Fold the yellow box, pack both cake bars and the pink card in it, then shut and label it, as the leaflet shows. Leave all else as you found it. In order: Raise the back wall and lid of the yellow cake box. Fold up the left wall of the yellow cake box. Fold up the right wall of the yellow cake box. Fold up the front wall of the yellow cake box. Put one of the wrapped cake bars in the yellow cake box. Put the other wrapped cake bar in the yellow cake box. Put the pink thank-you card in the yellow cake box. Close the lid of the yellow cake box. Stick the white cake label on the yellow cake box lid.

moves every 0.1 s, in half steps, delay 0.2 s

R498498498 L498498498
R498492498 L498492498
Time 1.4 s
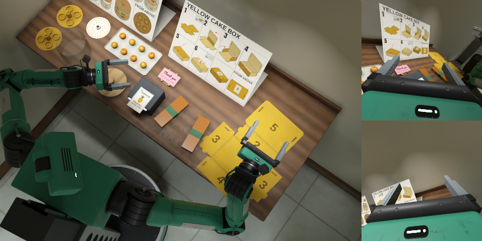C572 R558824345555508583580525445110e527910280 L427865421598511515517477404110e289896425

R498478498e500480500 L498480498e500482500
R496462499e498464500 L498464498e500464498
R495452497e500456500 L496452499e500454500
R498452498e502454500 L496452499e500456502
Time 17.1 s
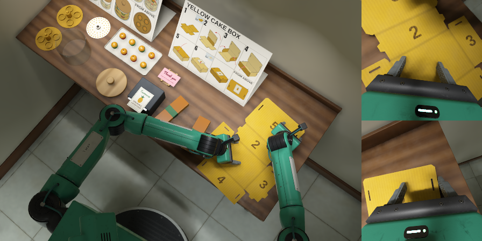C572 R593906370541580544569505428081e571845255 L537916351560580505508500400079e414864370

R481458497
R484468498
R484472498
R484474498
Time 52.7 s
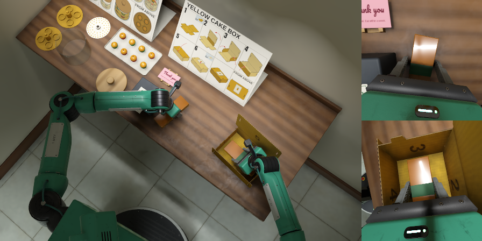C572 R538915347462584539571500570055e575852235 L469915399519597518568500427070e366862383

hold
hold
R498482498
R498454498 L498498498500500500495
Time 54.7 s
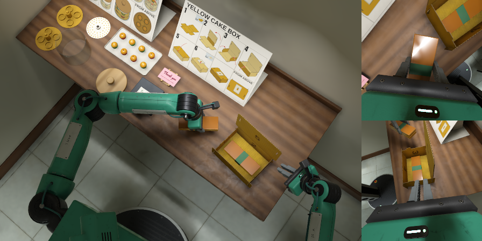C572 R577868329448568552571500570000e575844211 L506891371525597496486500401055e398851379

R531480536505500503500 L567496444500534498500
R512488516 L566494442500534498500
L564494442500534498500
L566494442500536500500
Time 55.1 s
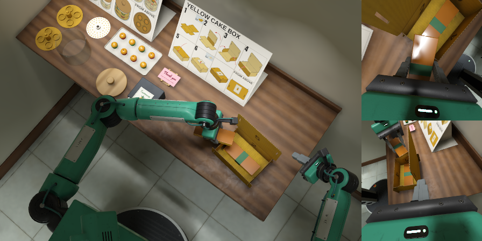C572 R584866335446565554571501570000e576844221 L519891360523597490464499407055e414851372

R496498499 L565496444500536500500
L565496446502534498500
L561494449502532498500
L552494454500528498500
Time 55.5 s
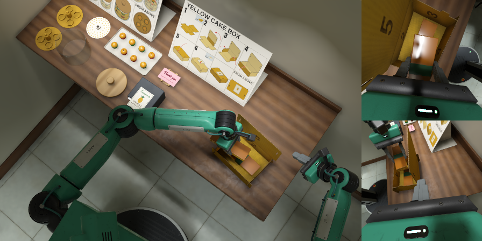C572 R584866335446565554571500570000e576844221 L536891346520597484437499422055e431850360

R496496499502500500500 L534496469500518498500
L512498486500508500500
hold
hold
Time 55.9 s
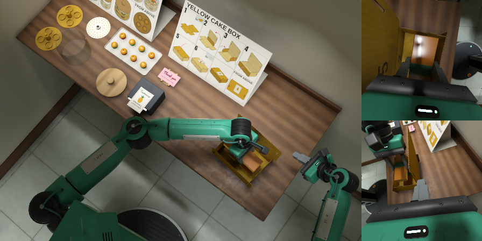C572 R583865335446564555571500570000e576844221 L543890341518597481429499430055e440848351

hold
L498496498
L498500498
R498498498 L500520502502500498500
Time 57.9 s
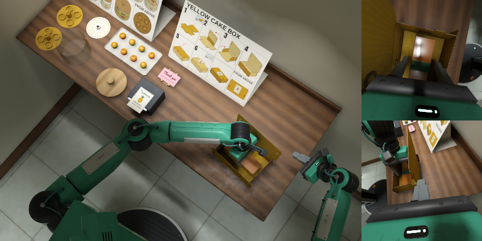C572 R583866335446564555571500570000e576844221 L543897342520596483433501426070e438852353

L436474544501468496507
L428492559499464496500
L433498564497464496503
L437500568499464496500
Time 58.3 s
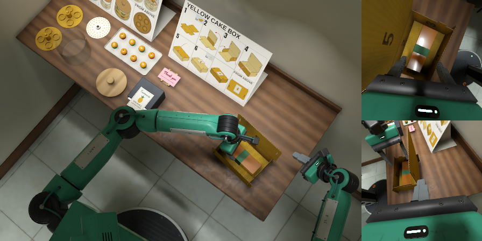C572 R583865336446564555571500570000e576844221 L531888351526596489452503412078e424848365

L441500569500464498504e438516533
L440500573500464498500e440510531
Re501500506 L442502573499464496503e440506529
L440502575499464496500
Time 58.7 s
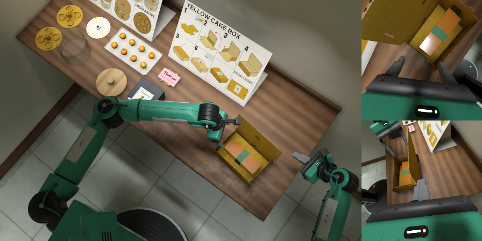C572 R583865335446564555571499570000e576843220 L518888366531595496478503402085e409850374

L442496573501464496503
L442500571502464498500
L442498573500464498504
L440500575499464496500
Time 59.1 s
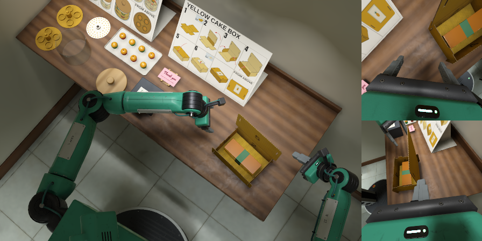C572 R583865335446565555571500570000e576843220 L506889383533594506506504400091e395851380

L440500573501464496503
L440500571501464496500
L438502574501464496504
L436508574500464498500
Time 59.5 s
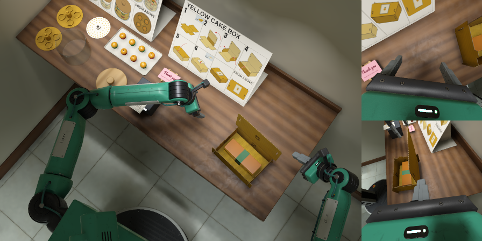C572 R583865335446564555571500570000e576843220 L492889401533593516537503407102e383851382

L436512576500464498503
L434518576501464496500
L430524577501464496503
L428526575499464496500
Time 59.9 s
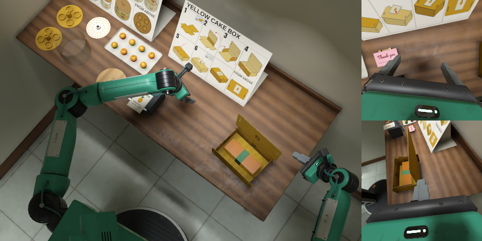C572 R583866335446564555571500570000e576843220 L478893418530592525561502420108e372853384

L430526573499464496500
L439522566502468498500
L449518554502474498500
L470510529502486498500
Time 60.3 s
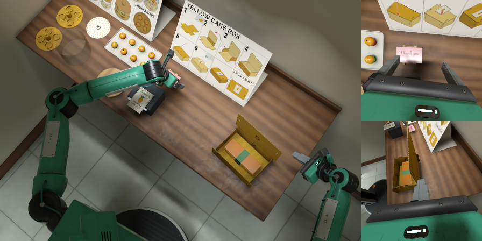C572 R583865335446564555571500570000e576843220 L464899434525591532579500438108e364855384

hold
hold
L500498498500500500500
L500500502
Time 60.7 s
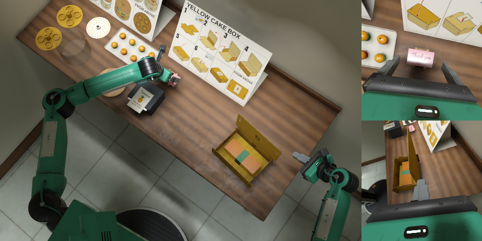C572 R583865335446564555571500570000e576843220 L462900436524591533581500441108e362856383

L503516510500498500500
L509532517
L509544517
L506548511500500502500
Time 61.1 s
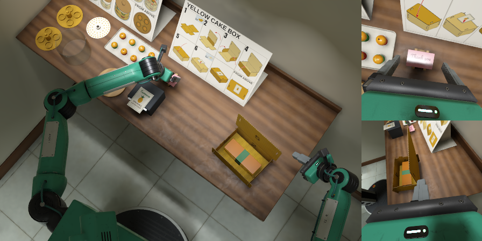C572 R583865335446564555571500570000e576843220 L463903438524591533582500442108e364858383

L501546506
L498538500
L498524498
hold
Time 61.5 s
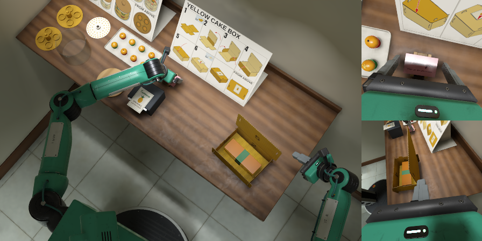C572 R583866335446564555571500570000e576843220 L464913440523592533582501442108e367862383

hold
L498496498500500498477
hold
hold
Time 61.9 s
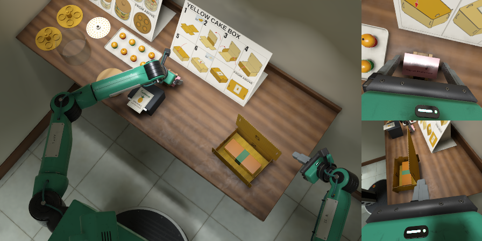C572 R583865335446564555571500570000e576843220 L464914440523591533582500442100e366863383

hold
L498494498
L503466492
L512434482500502500500
L520412473500504500500
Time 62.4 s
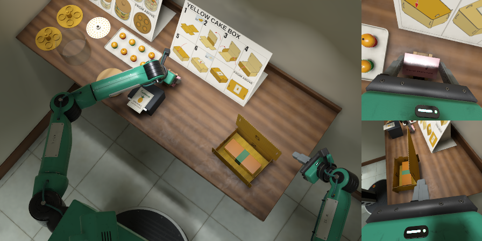C572 R583866335446564555571500570000e576843220 L464914440523591533582500442089e366862383

L527408464500504500500
L539424446500504500500
L548446426500504500500
L555470417500506502500e538480498
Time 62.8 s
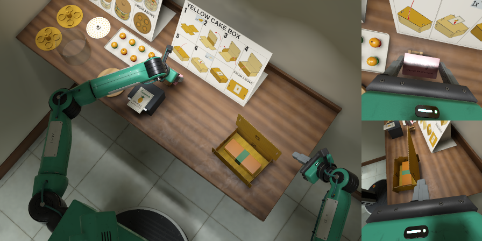C572 R583865335446564555571500570000e576843220 L471894431525591533580500440089e370854384

L558486413
L561492408498504500500
L559494408498504498500
L559492408500504498500
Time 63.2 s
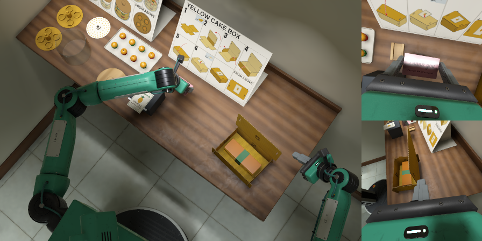C572 R584866335446564555571500570000e576843220 L483890415525591532578501438089e379851383

L560492410500504500500
L560494410500504500500
L560494410500504500500
L559494408500506500500
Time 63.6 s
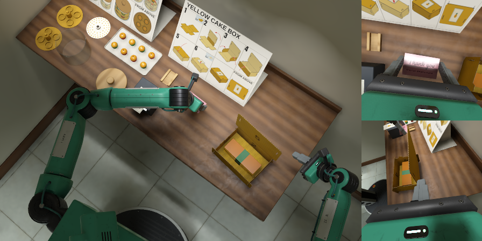C572 R583865335446564555571500570000e576843220 L498889393526591531576500435089e391850381

L561492408
L562494414500504498500
L567496416500504498500
L571500421500504500500
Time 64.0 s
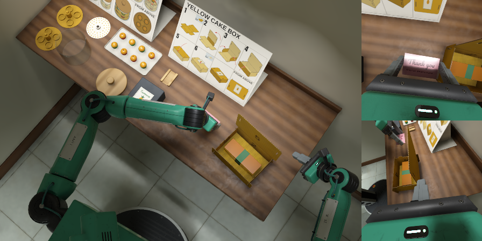C572 R583865335446564555571500570000e576843220 L512888373527591530574500433089e407849375

L576502424500504500500
L578504426500504498500
L576506428500504498500
L566504438500504500500
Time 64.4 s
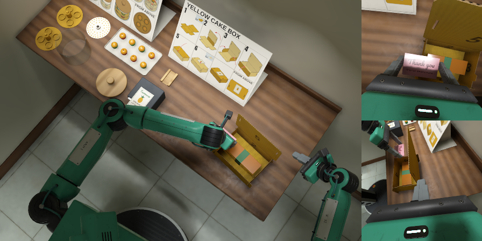C572 R584866335446564555571500570000e576843220 L529889356528592529572500430089e425848365

L553502450500504500500
L530500471
hold
L496498499
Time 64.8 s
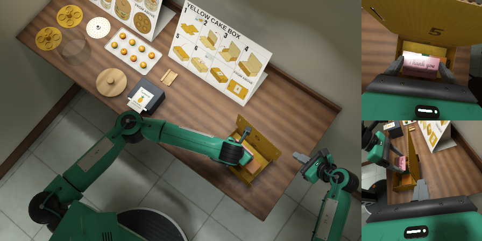C572 R584866335446564555571500570000e576843220 L541890345528592528570500429089e436848355

hold
L498498498
hold
L500508500502500498500
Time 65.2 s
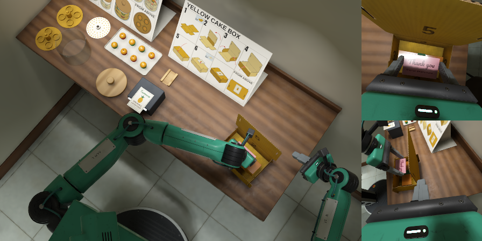C572 R583865336446564555571500570000e576843220 L541890345528592528570500429089e436848355

L503528504
L503544506
L500550502
L498546498
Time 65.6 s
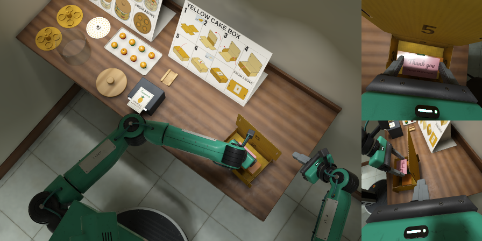C572 R583865335446564555571500570000e576843220 L542894346529591529570500429089e436851355

L496536499
L496520501
hold
L496498499500500500510
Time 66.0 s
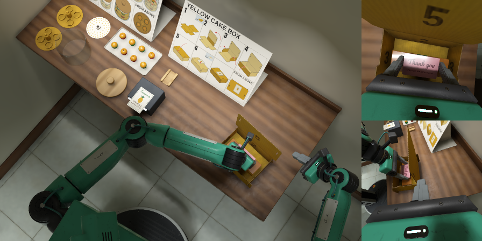C572 R583865335446564555571500570000e576843220 L542904346529591529570500429089e436856355

hold
hold
L498498500
L495480497502502500500
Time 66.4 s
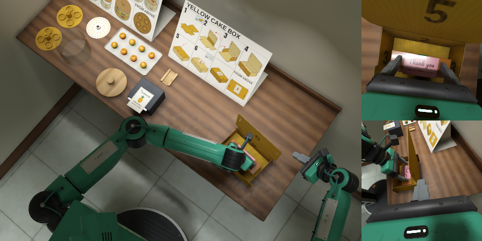C572 R583865335446564555571500570000e576843220 L542904346529591529570500429099e436856355

L491450491504504501500
R485496510 L473426494507508503496
R468496531 L450420503511514506500
R449498552 L428432519513518508495
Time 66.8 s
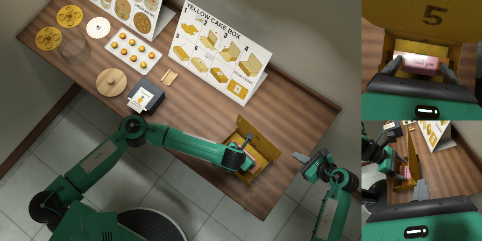C572 R583865336446564555571500570000e576843221 L540895345529591530568503426095e435850356

R435498564 L412452531516520510500
R427498555 L401466539518522510494
R425498529 L399470539518522510500
R425500499 L399470539518522512494
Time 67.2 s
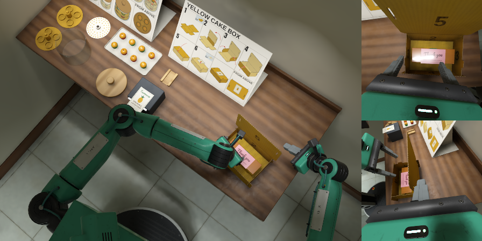C572 R572866348446565554571500570000e575843229 L525884350529589536557514419084e421842367

R431502472e501498465 L398472537518522512500
R439512454e501500451 L399478539518522512494
R442522450e499504452 L397482541518524512500
R446534449 L395488542518524514494
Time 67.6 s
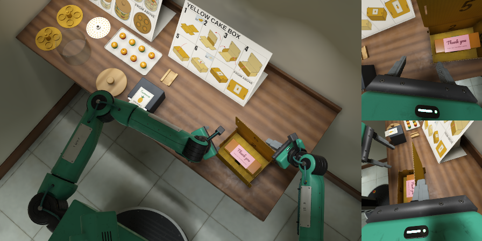C572 R557867346447565555571499570000e576843222 L504878358529585543542529414072e402836377

R453542454498500500500 L395494544520526513500
R457550458 L397496543520526511493
R462558461 L397500545520526511500
R469562468 L398500547520526513494e383490505
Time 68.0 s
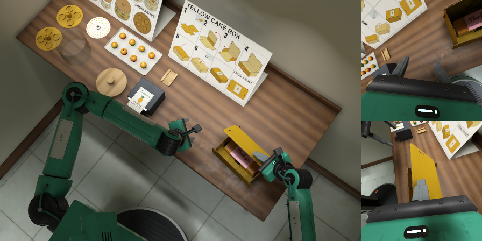C572 R546876335447565555572499570000e575846212 L479876369531580551519547414059e378834382

R476566477 L399500545520524513500e383494499
R484560484 L402500547520524511494e379500489
R488548490 L404502546520526511500e376504480
R493536495 L404502546520526511494
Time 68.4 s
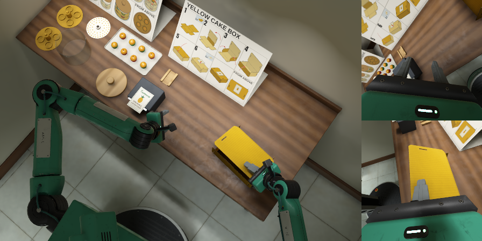C572 R540890330447565555571499570000e574848207 L457877379535575557498561421047e352832382

R495528497 L401506543520526511500
R498520498 L402522536520526513493
L405536528522526511500
R502488498 L414542523520524511496
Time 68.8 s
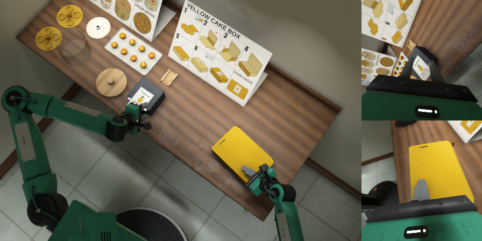C572 R540897329447565554571500570000e574850206 L439878388539570560480570432034e324836374

R508460497 L428540517516520510500e415524446
R527442506 L451528509511514506500e444512460
R555446520 L478512501
R571462528 L496502499502502500500
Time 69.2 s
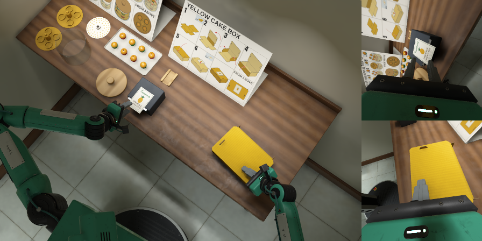C572 R541892329447565554571500570000e574848206 L422887393545565562464576447030e304842362

R569474530
R546482522 L500498498500500500500
R517488508
hold
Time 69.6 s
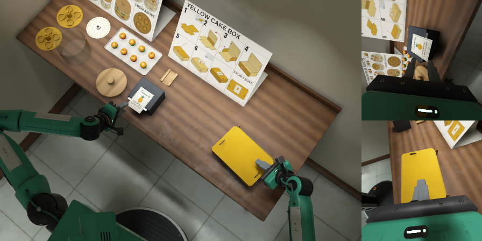C572 R555884335446565554571500570000e575847213 L421888393546564562462577449030e303842362

L498498498
R500500498
hold
hold
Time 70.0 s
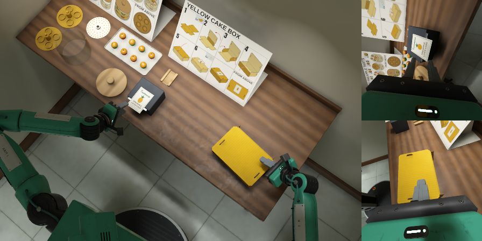C572 R556884335447565554571500570000e575847213 L421888393546564562462577449030e303842362

L498498500
hold
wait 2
L516516500500500500503
L531530502498498500504
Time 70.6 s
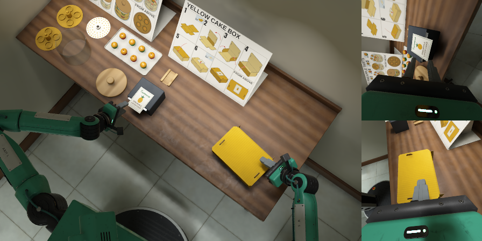C572 R557884335447565554571500570000e575847213 L421888393545564562463577449030e303842362

L533534507
L526530514
L521528517
L515522518
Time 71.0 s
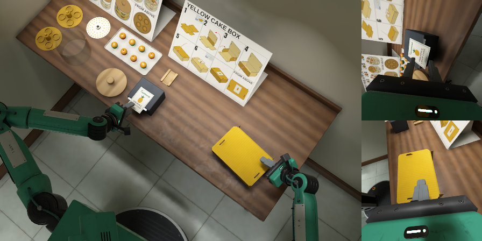C572 R557884336447565554571500570000e575847213 L427895395545565562463576447034e311845368

L508506511
L503492504
L498484498
L495482497
